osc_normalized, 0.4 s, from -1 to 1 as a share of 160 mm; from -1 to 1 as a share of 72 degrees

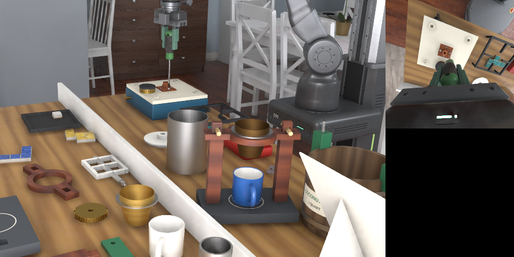R 443 -355 1015, 0 0 -100, -39 92 0, 33. Base. Camera 1314 1323 1403, -47 -81 -34, -87 49 4

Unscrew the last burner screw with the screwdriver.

[0.001, -0.004, 0.001, 0.000, 0.000, -0.699, 0.58, 0.000, 0.000, 0.000]
